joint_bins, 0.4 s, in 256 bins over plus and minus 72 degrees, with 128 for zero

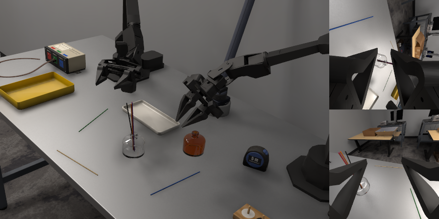R joints 57 6 124 -123 39 -38, 417 -121 183, 89 40 -23, 39 -92 -6, 64. L joints 63 -1 118 -58 42 -17, 355 147 159, 73 -19 -65, 56 -38 74, 24. Camera 1062 784 729, -62 -62 -49, -73 68 6

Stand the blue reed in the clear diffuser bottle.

122 120 133 128 128 128 255 117 133 122 160 131 169 93
